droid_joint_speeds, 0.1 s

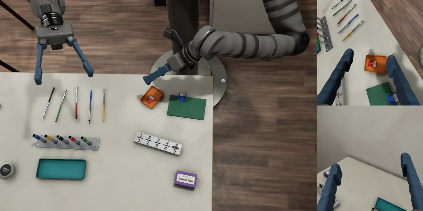R joints 61 62 -60 125 32 -32 -137, 619 -143 355, 81 58 -7, 56 -74 37, 124. L joints 34 39 -40 127 -139 87 -83, 449 36 130, 22 -67 -71, -79 30 -53, 70. Camera 873 296 1031, -32 -22 -92, -31 94 -12

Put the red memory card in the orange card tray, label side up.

[0.00, 0.00, 0.00, 0.00, 0.00, 0.00, 0.00, 0.00, 0.01, 0.00, 0.00, 0.02, -0.01, 0.01, 0.02, 0.44]
